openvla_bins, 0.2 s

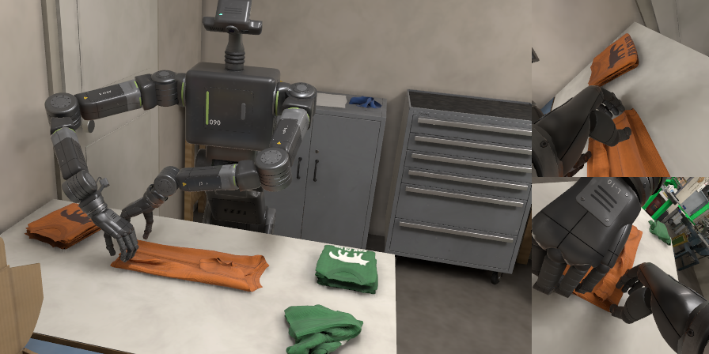R -412 215 1515, -7 93 37, 98 14 -16, 32, tips 15 23 124, 21 71 125, 4 70 125, -12 71 121, -27 73 109. L -389 173 1623, -7 93 37, 98 14 -16, 33, tips 15 -23 125, 21 -71 125, 4 -71 125, -13 -72 122, -27 -73 110. Base. Camera 1590, 7 -93 -37

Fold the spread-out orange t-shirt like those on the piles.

128 128 128 128 128 128 87 128 128 128 128 128 128 128 128 128 128 128 128 128 128 128 128 128 129 128 128 128 88 128 128 128 128 128 128 128 128 128 128 128 128 128 128 128 128 128 128
